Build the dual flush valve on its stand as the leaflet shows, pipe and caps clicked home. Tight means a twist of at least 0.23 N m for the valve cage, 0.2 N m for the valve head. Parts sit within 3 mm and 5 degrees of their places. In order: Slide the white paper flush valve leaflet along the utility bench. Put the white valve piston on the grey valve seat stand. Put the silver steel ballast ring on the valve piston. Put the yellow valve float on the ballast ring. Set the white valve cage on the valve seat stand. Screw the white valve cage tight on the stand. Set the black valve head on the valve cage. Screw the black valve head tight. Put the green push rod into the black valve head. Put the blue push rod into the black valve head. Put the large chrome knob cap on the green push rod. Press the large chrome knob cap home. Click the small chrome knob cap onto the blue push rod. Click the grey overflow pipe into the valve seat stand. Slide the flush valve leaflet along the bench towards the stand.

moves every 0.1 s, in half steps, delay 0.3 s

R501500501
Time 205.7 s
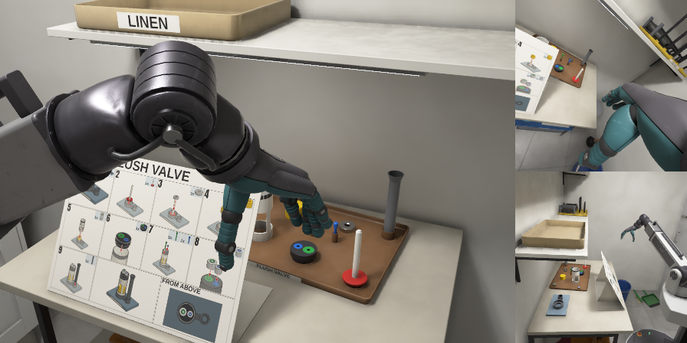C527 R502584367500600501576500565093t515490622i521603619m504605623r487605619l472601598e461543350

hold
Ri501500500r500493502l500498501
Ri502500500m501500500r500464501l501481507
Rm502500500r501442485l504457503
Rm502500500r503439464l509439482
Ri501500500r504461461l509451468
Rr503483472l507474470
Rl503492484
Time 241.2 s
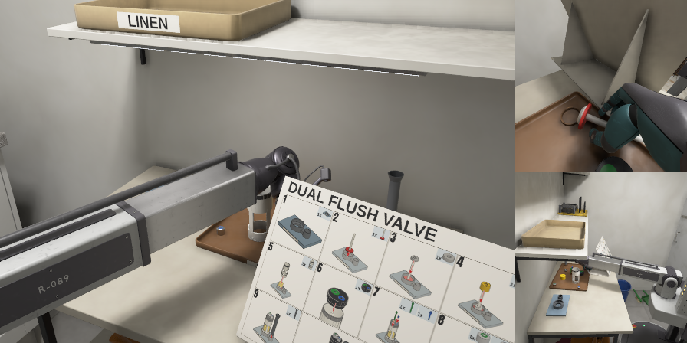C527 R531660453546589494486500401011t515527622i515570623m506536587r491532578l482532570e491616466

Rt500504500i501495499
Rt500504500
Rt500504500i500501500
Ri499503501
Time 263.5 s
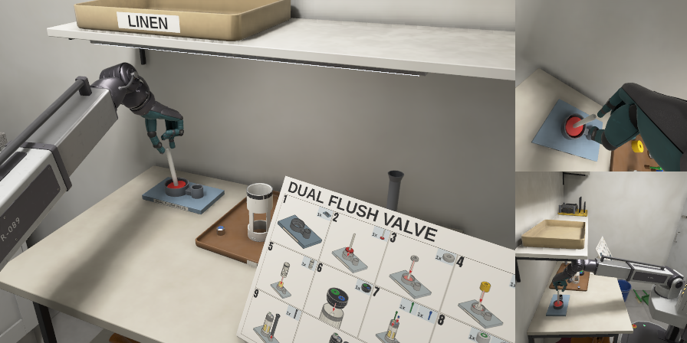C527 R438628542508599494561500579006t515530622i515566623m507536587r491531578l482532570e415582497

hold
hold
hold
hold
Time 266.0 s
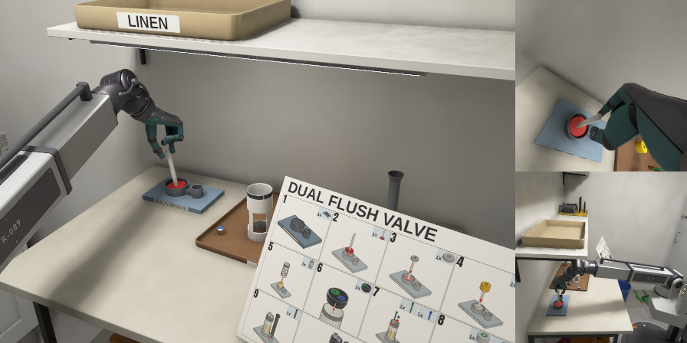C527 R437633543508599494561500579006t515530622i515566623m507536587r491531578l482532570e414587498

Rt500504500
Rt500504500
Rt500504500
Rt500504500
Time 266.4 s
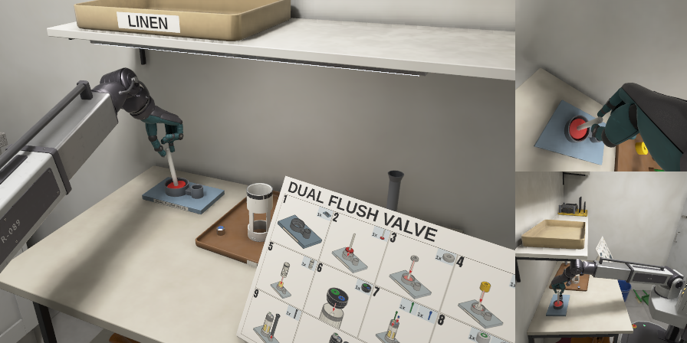C527 R437633544508599494561500579000t515536622i515566623m507536587r491531578l482532570e414587498

Rt500505500
Rt500504498i500495499m500500499r500500499
Rm500498496r500499497l501500498
Rt500505497i501494499r500499496l501499496
Rt501509497i501492499m500498496r500499496l502499496
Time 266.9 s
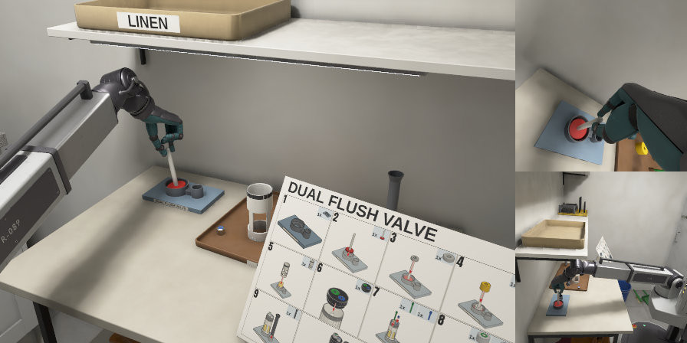C527 R437633544508599494561500579000t515539623i515565623m506537587r491531578l482532570e414587498

Rt501509497i501492499m500498496r500499496l502500496
Rm500498496r500499496l502500496
Rt500510496i501492498m500498496r500499496l501500496
Rm500498496r500499496l501499496
Rm500499496r500499496l500499496
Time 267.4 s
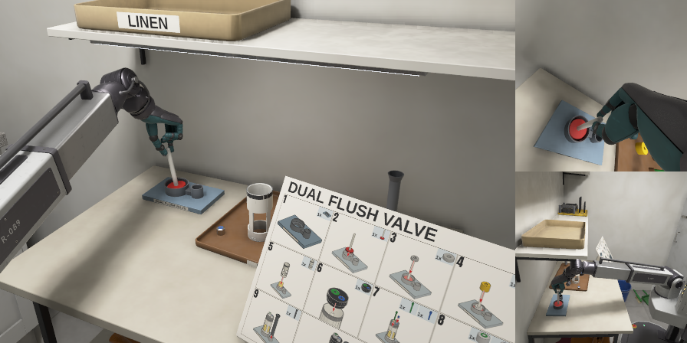C527 R437633544508599494561500579000t516539622i516562622m506535583r492530573l483531565e414587498

Rt501509497m500499496r500499496l500500497
Rm501499496r500499496l500500498
Rm501499496r500500496l500501498
Rm500499496
Rm500499496
Rm500499496r500501498
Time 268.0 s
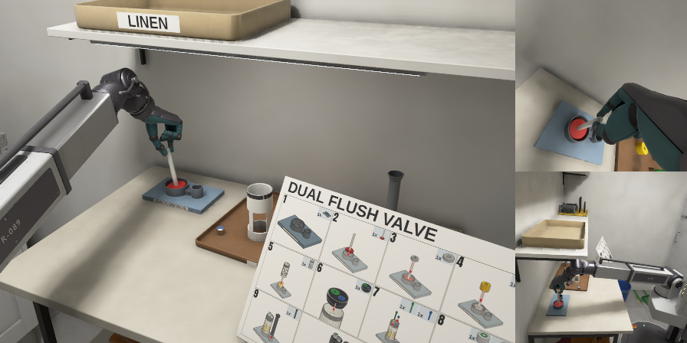C527 R437633544508599494561500579000t516540622i516562622m507534578r492528566l483531557e414587498

Rm500499496r500501498
Rm500499496
hold
R503500500
R508500500
R514500499
R517500499
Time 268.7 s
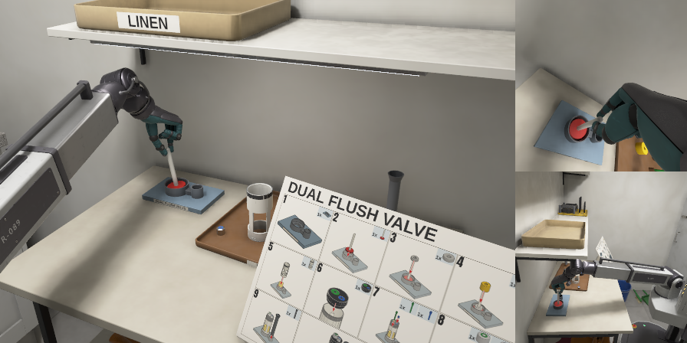C527 R437633544508599494561500579000t516540622i516562622m507532571r492529564l483531556e414587498

R515500498
R511500499
Rt501507498i501494499m500500499
Rt500502499i500498499
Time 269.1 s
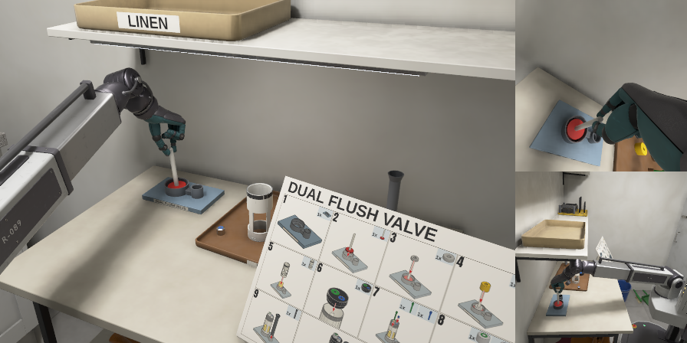C527 R439633544508599494561500579000t516540622i516562622m507532571r492529564l483531556e416587498

Rt500499500i500499500m500500501r500500501
Ri500500499m500500501r500500501
Rt500499500i500501500r500500499
Rt500499500r500500499
Rt500497500i500503500r499500500
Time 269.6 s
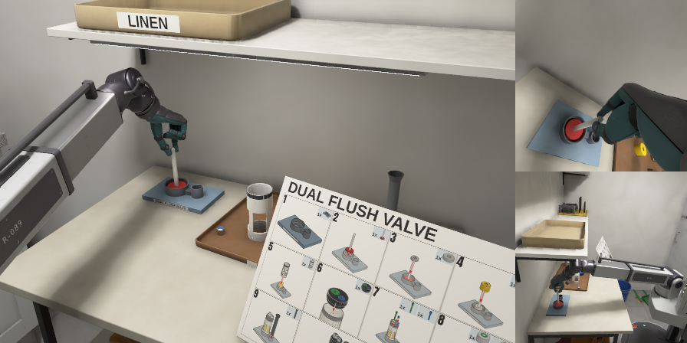C527 R440633544508599494561500579000t515538622i516564622m507532572r492529565l483531556e417587499

Rr500500501
Rm500500502r500500502l500500502
Rt500495500i500503500m500501503r500501506l500500508
Rt500494500m500502510r499501507l500500505
Rr499501504l499500506
Ri499500500m500501505r500501503
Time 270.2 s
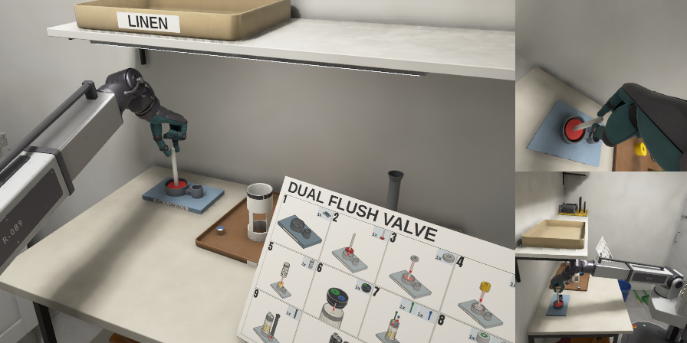C527 R440633544508599494561500579000t515536622i516566623m507532573r492529567l483531558e417587499

Ri500499500m499502506r500501504l500500506
Ri500498500r500501504
Ri500498500m500501503l500501504
Rm500501502r500501502
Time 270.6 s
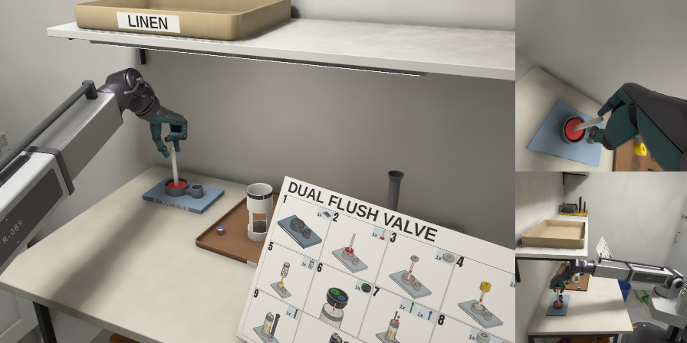C527 R440633544508599494561500579006t515530622i515568623m507534581r492530573l482531564e417587499

Rl500501502
Rr500500501l500501502
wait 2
R501480499
R500462497
R494464489
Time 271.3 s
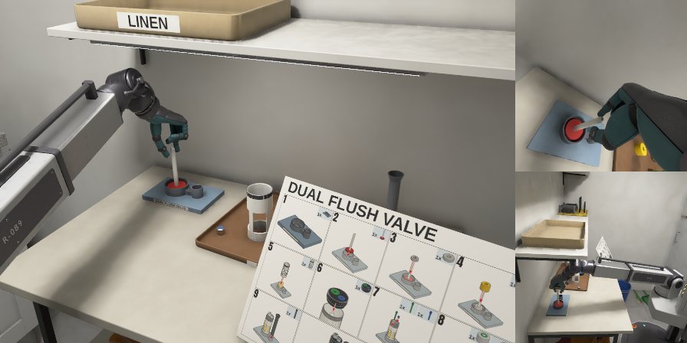C527 R440633544508599494561500579006t515530622i515566623m506536586r491531578l482532570e417587499

R488480481
R491500483
R497514492
R501522499
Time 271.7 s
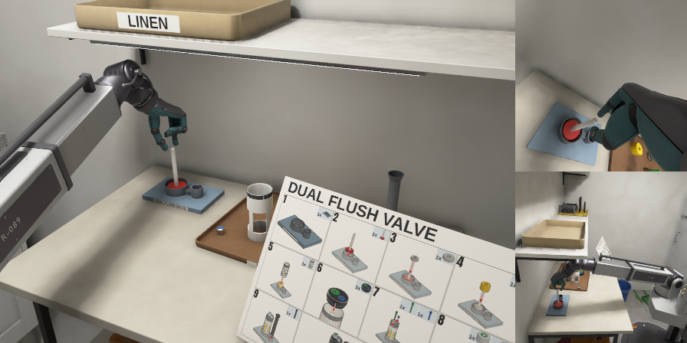C527 R438627542508599494561500579006t515530622i515566623m506536586r491531578l482532570e415582497

R501522501
R501524501
R503526500
R501526499i500499500
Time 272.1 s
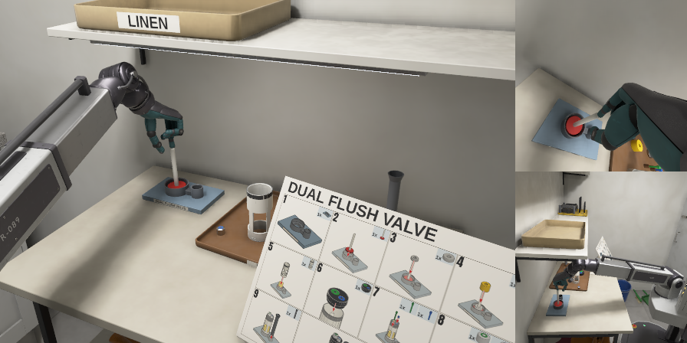C527 R438630541508599494561500579006t515530622i515565623m506536586r491531578l482532570e414584496

R500526500
hold
Ri500498500
hold
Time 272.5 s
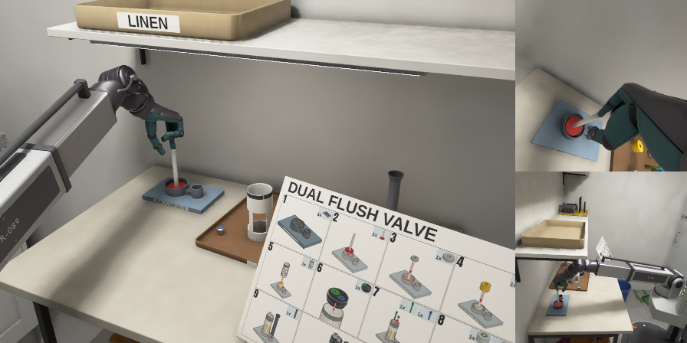C527 R438630541509599495561498579007t515530622i515567623m506536587r491531578l482532570e414585495

hold
R500530500i500498500
R500532500
R500534500
Ri501498500
hold
Ri501498500
hold
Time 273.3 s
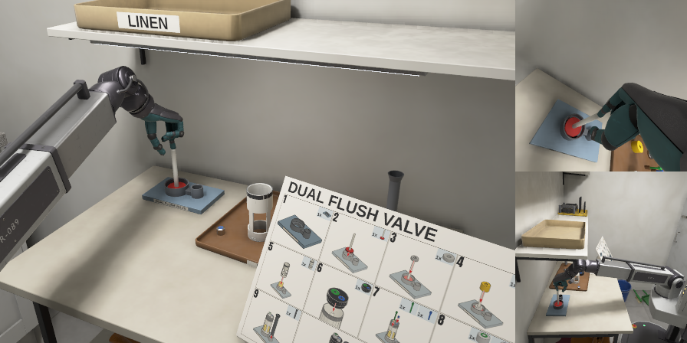C527 R438630541510599496561497579006t515530622i515566623m506536587r491531578l482532570e414586495

hold
R499510499
R503488497t500498500i500499500
R531482487492504500500t500495500i500503500
R560484473491510495500t500492500i500508500
R583498465491514492500t500490500i500512500
R596512463490514491500t500489500i500512500
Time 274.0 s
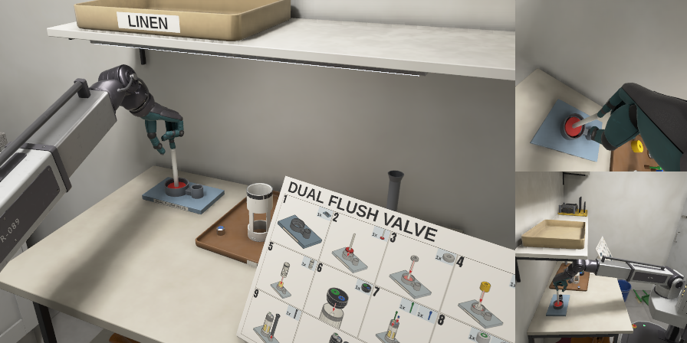C527 R438629541509599494562499579007t515529622i515565623m506536587r491531578l482532570e416583495

R602518463490514491500i500509500
R602520463490514491500t500495500
R600518461491514492500
R601518460491512492500
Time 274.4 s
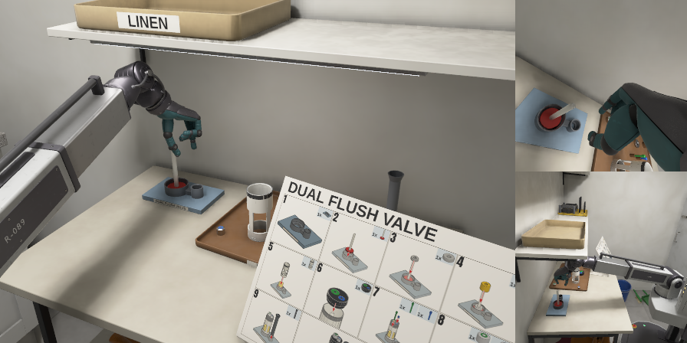C527 R456629534514598486569501573024t515518622i515578623m506536587r491531578l482532570e428584494

R603516458494512492500
R601516460494510492500
R600514461493508493500
R601514460494508495500
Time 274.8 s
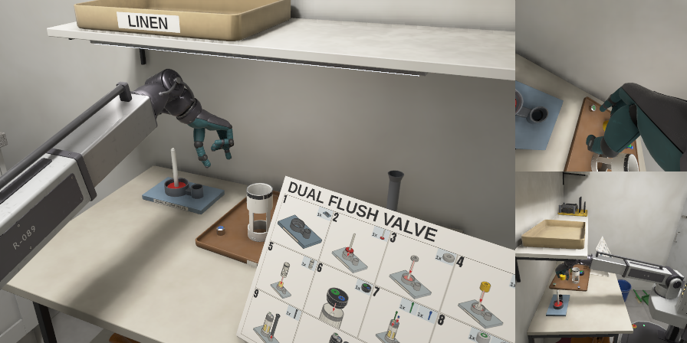C527 R477633525517596479575501566029t515515622i515581623m506536587r491531578l482532570e443588491

R600514461496508496500
R601514460494506495500
R600514461494506495500
R601514460496508496500
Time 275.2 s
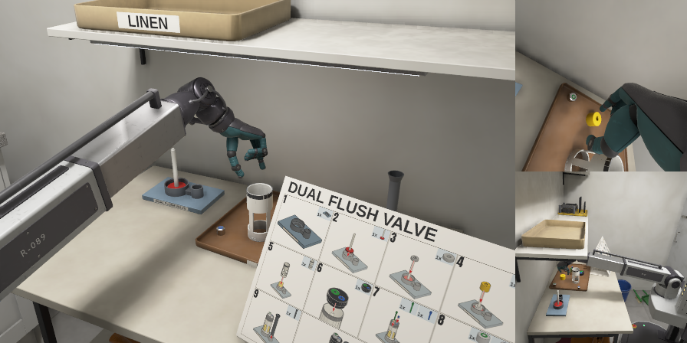C527 R498636517520594474579500561029t515515622i515581623m506536587r491531578l482532570e459591488

R603514458496508496500
R601514460494506495500
R600514461494506495500
R599514460496508496500
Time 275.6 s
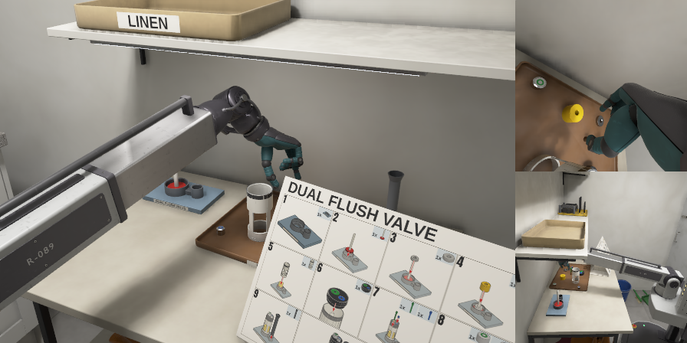C527 R520639508521593469583501556029t515515622i515581623m506536587r491531578l482532570e476594485

R590520463496506496500
R578526468496504496500
R554528479
R531524487
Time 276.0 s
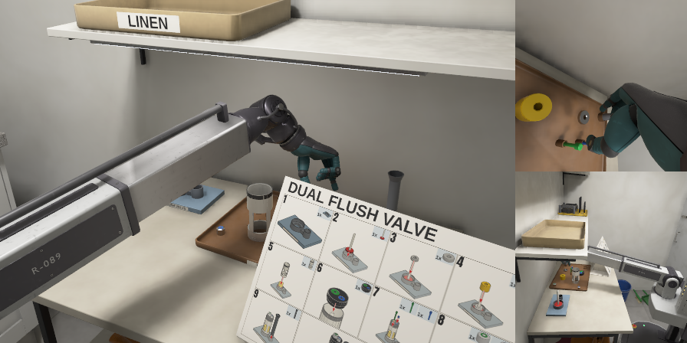C527 R540642500521591464585500552029t515515622i515581623m506536587r491531578l482532570e494597481

R514516494
hold
hold
hold
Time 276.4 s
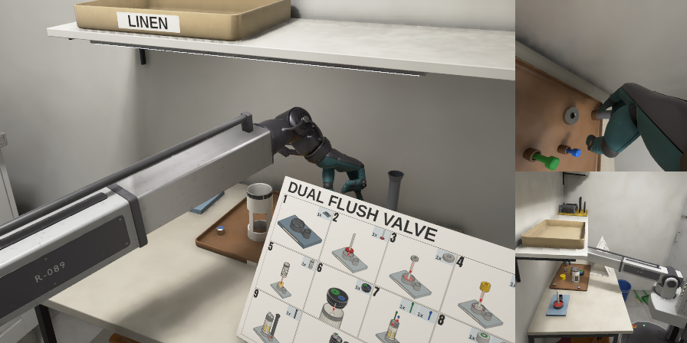C527 R550647496522590463586500551029t515515622i515581623m506536587r491531578l482532570e500602479

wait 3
R500516506
R499534510500502500500
R498550514
R498554517
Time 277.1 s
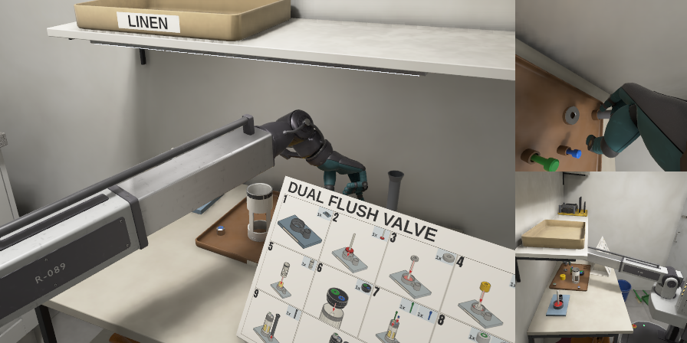C527 R550649497522590463586500551029t515515622i515581623m506536587r491531578l482532570e500603480

R498548514
R498540509t500503500i499496500
R500530503t500506500i499493500
R501522501i500494500
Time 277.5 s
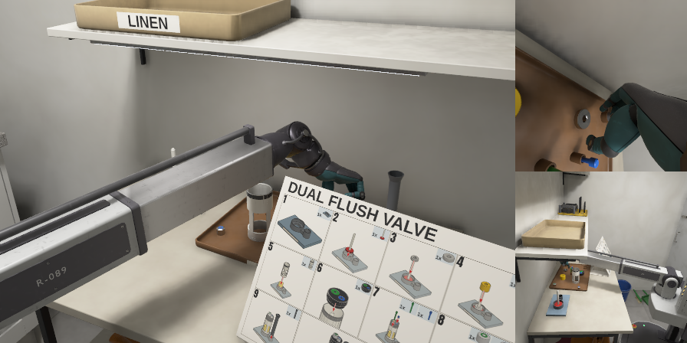C527 R550658499522590462586500551029t515515622i515581623m506536587r491531578l482532570e500612483

R501514499t500502500i500495500
Ri500495500
Rt501500500
Rt501501500i500501500
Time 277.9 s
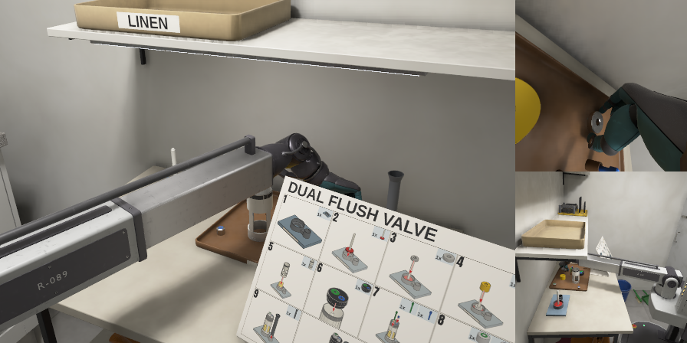C527 R550664500522590462586500551021t514519622i515575623m506536587r491531578l482532570e500616484

Rt501504500
hold
Rt501504500
Rt501505500
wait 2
Rt501505500
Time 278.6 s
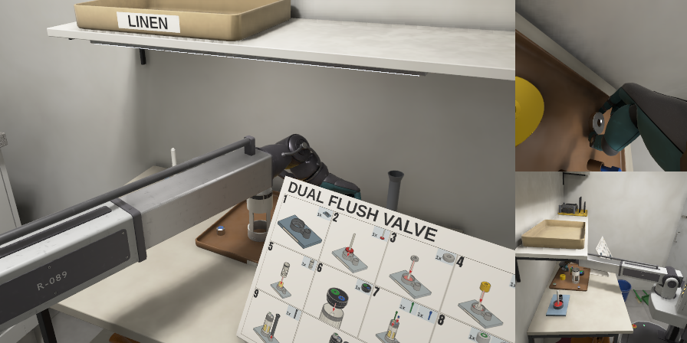C527 R549664500522590462586500550019t514521622i515575623m506536587r491531578l482532570e500616484

hold
Rt501506500
Rt502505499i501495500r500500499
Rt502510498i501490499m500499497r500499496l501499498
Rt502514496i501487498m500498496l502499496
Rm500498496r500499496
Rm500498496r500499496l502499496
Rm500498496r500499496l501499496
Rm500499496r500499496l501499496
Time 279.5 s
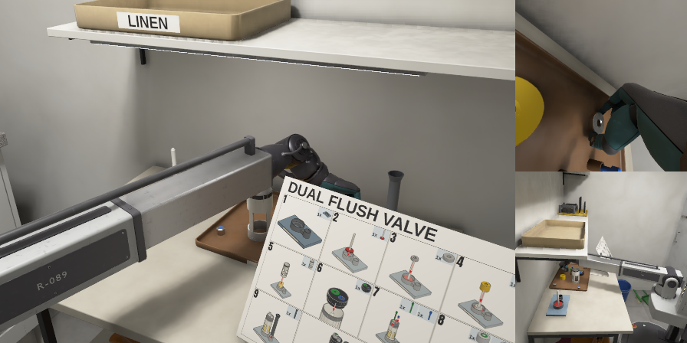C527 R549664500522590462586500550017t514521622i515571623m506534583r492530575l483531566e500616484

Rm500499496r500499496l501499496
R503500500m500499496r500499496l501500497
R501478499m500499496r500499496l501500497
R497448500t503515497m501499496r500499496
R486418503t502510498i501492499m501499496r500499496l500501498
R471404511500498500500t501508499i501493500m500500497r500500497
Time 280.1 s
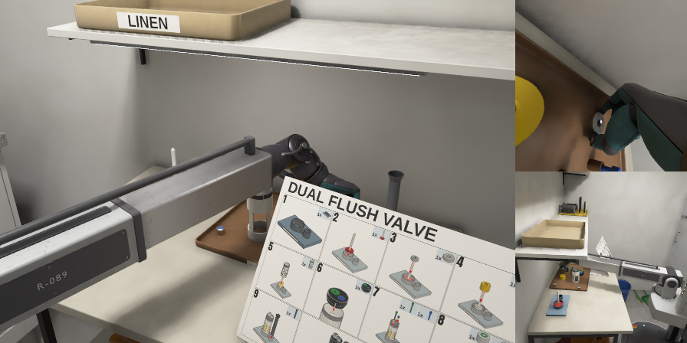C527 R550664500522590462586500550015t514522622i515572623m506532577r492529569l484530560e500615484

R443420521500496500500t500509498i501491499l500501500
R416444529500496500500t500510498i501489499m500501498r500501498
R400464536500496500500t500511497i501487498r500501498
R398476537500496500500t500512497i501486498r500500497
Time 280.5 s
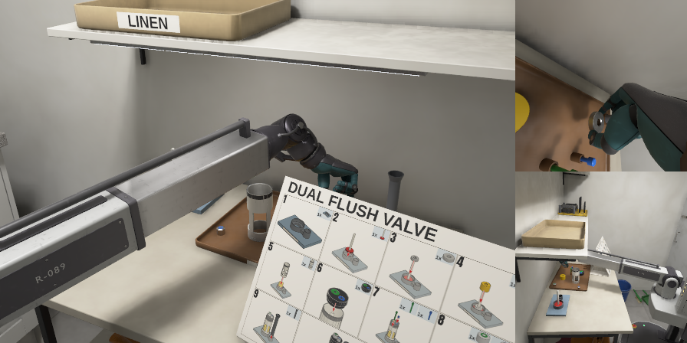C527 R545647502522590463586500551015t515523622i515573623m507532572r492528566l483531557e494600485

R397480539500494500500m500500499l501500500
R397482539i502487498
R396482537500496503500
R398482537500494503500
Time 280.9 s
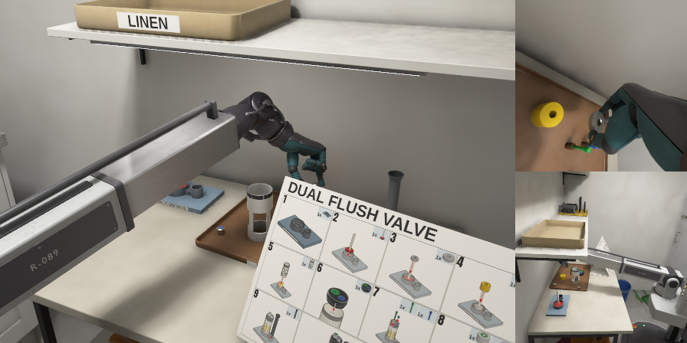C527 R524640510524590464584499554015t515523622i515572623m507533571r492529565l483531557e474595490

R397480539
R397480539500496500500
R397480539500494500500
R396480537
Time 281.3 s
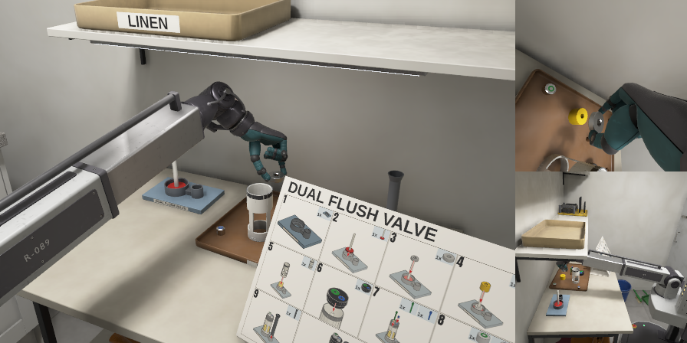C527 R502636518525590465582500558014t515523622i516572623m507532570r492528564l484531557e455591496

R398480537500496503500
R398480537500494503500
R400482539500494500500
R400482539500496500500
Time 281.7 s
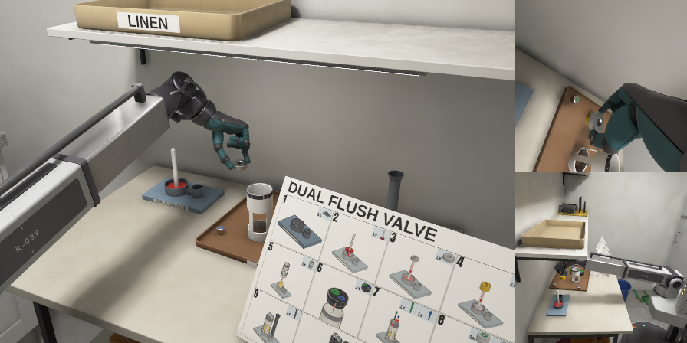C527 R479632526527590465580499560014t515523622i516572623m507532570r492528564l484531557e435588501

R405482536499496501500
R415482531499496501500
R436486523
R458488516501498501500
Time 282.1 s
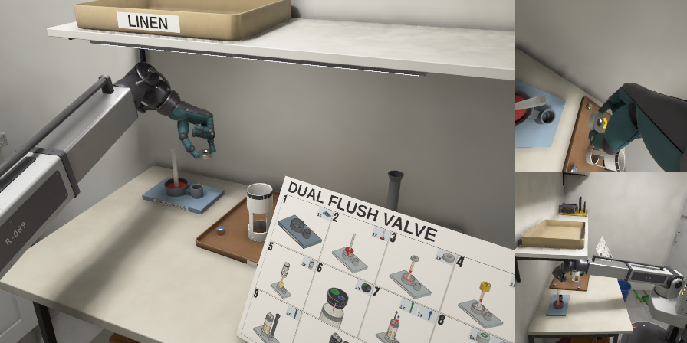C527 R458628534528590466577499563014t515523622i516572623m507532570r492528564l484531557e417585507

R482492508
R496496502
hold
hold
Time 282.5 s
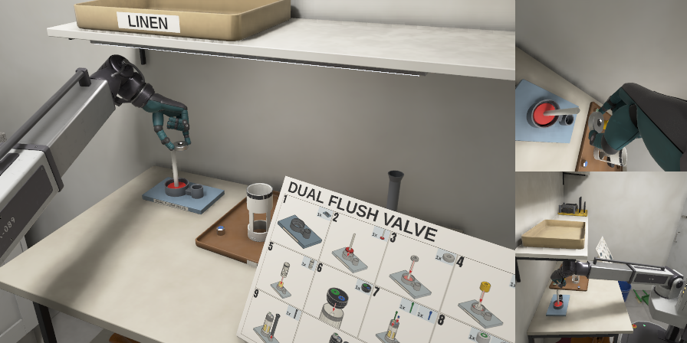C527 R445625539529590467576500565014t515523622i516572623m507532570r492528564l484531557e408583510

R503500500
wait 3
R491506516499500499500
R480512533497500494500
R480514533
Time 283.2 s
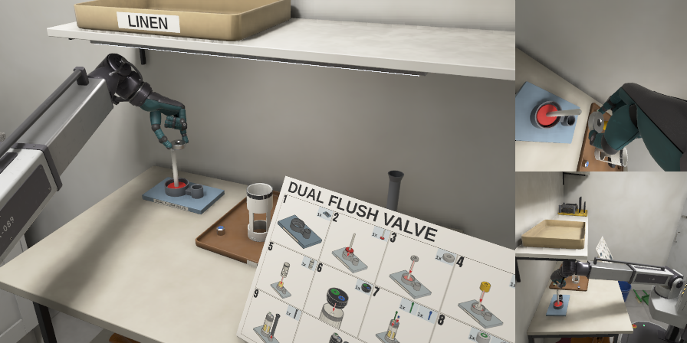C527 R445625539528590467576500565014t515523622i516572623m507532570r492528564l484531557e408583510

R488514522498500496500
R496516507
R500516503
R503514500
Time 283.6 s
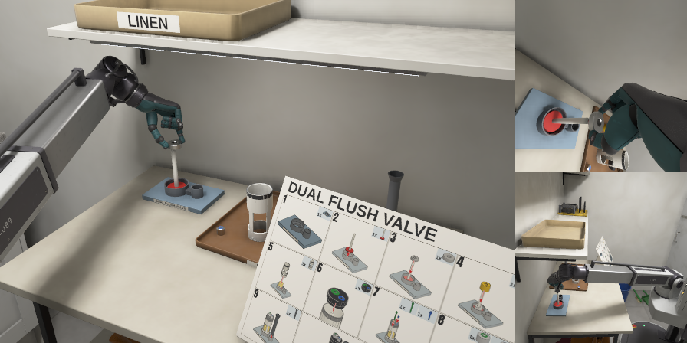C527 R441628545531589465576498565014t515523622i516572623m507532570r492528564l484531557e404586517

R503514500
R503510500
hold
hold
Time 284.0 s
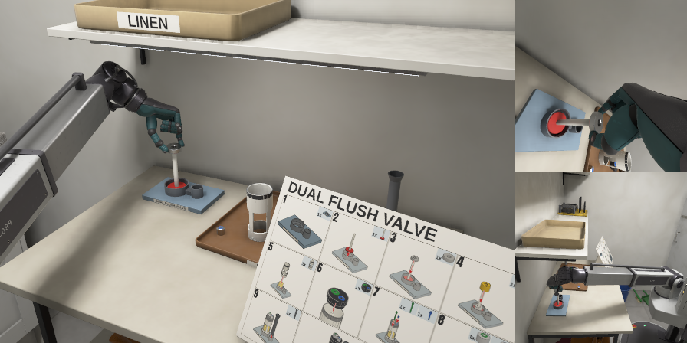C527 R441631545531588465576498565015t514522622i516572623m507532570r492528564l484531557e404589517

hold
hold
R504500498
hold
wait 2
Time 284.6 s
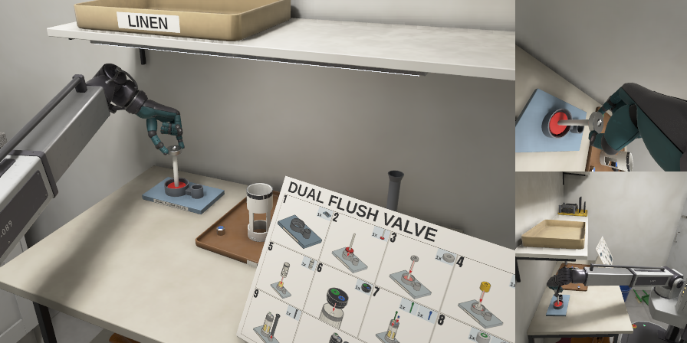C527 R441632545531588465576498565015t514522622i516572623m507532570r492528564l484531557e404589517

R504508498504500504500
R504516498509500508500
R504514496515498513500
R507506495524498519500
R508500494528500523500
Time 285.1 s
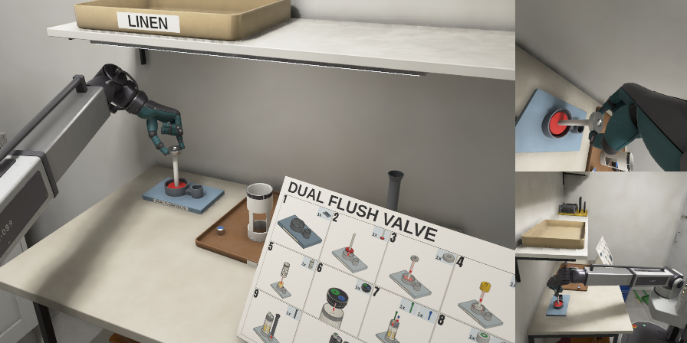C527 R441633545530590467576498565015t514522622i516572623m507532570r492528564l484531557e405590516

R505500494527500524500
R505502494527500524500
R507502495529498524500
R508502494529498524500
